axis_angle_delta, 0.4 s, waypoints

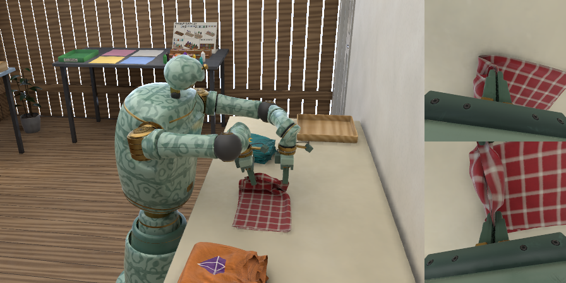R 422 32 64, 28 5 -96, 25 -97 2, 3. L 545 49 81, -1 0 -100, 24 -97 -1, 2. Base. Camera 840 -1481 919, -33 85 -40, 94 35 -3

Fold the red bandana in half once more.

right position: 0.0 -0.1 0.0; rotation: 0.96 0.07 0.26 0.1; gripper: 0.5
left position: 0.0 -0.1 0.0; rotation: 1.00 -0.04 -0.02 0.1; gripper: 0.0
base: 2.9 -8.9 0.1
